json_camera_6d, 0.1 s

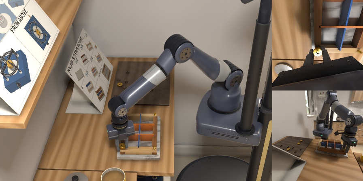R -61 242 1702, 4 79 61, 97 -19 17, 27. Base. Camera 2138, -4 -79 -61
{"arm": {"position": [-0.061, 0.242, 1.702], "rotation": [-0.251, -0.581, 0.774, 0.967, -0.187, 0.173], "gripper": 0.027}, "base": [0.000, 0.000, 0.000]}

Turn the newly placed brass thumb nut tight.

{"arm": {"position": [-0.060, 0.242, 1.702], "rotation": [0.262, -0.598, 0.757, 0.964, 0.125, -0.235], "gripper": 0.000}, "base": [0.000, 0.000, 0.000]}
